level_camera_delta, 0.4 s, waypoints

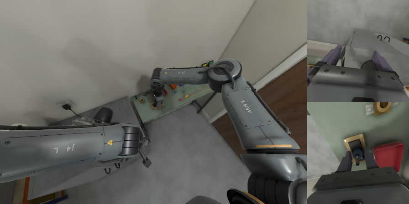R 31 678 408, 0 100 0, -34 0 94, 39. L -75 579 74, 0 100 0, -90 0 -44, 94. Camera 716, 0 85 52, 100 0 0

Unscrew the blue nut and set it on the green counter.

R500500501500599500500 L500500500
